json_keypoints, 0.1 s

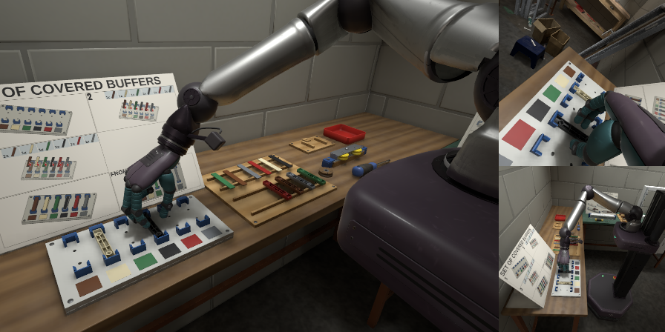R 464 291 37, 0 0 -100, -15 99 0, 24, tips 15 26 124, 24 66 126, 7 65 126, -10 43 56, -22 42 51. Base. Camera -33 405 398, 74 -50 -45, -53 -85 6
{"arm": {"points": [464.5, 290.5, 156.9, 467.7, 268.8, 36.8, 461.2, 312.4, 36.9], "thumb": [14.9, 26.4, 124.1], "index": [24.4, 65.9, 125.6], "middle": [6.6, 65.2, 125.8], "ring": [-10.0, 42.5, 55.7], "little": [-21.8, 42.1, 51.0]}, "base": [0.0, 0.0, 0.000]}

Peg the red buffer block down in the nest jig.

{"arm": {"points": [464.2, 244.0, 179.1, 467.4, 223.5, 59.0, 461.2, 265.0, 59.1], "thumb": [14.9, 28.4, 124.0], "index": [24.3, 64.8, 125.6], "middle": [6.6, 65.3, 125.8], "ring": [-10.0, 41.0, 61.0], "little": [-21.2, 40.4, 55.2]}, "base": [0.1, 0.0, 0.000]}
